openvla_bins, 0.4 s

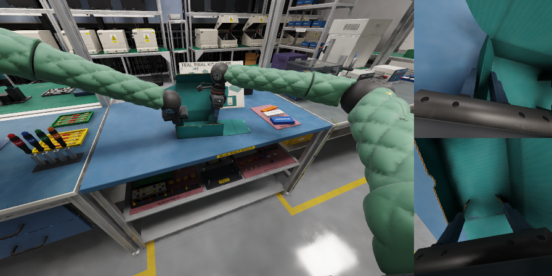R 34 -117 753, -12 79 61, -14 -62 77, 78. L -150 -89 755, -3 25 97, 99 -13 7, 24. Base. Head -8 38. Camera 457, 0 -78 -62

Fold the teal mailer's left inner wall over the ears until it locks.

128 128 128 128 128 128 180 119 137 135 130 121 137 33 128 128 128 128 128
